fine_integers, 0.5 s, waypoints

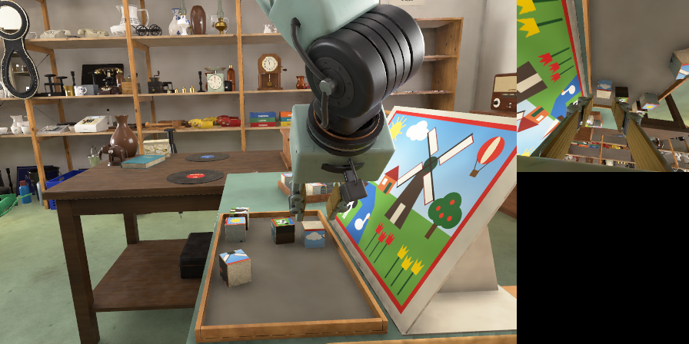R 879 -41 92, 1 71 -71, -100 2 0, 47. Camera 760 -625 307, 2 97 -24, 100 -3 -3
87885,-4052,9237,-17415,17713,7225,4708

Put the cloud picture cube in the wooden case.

87914,-4064,5440,-17507,17648,7258,5408
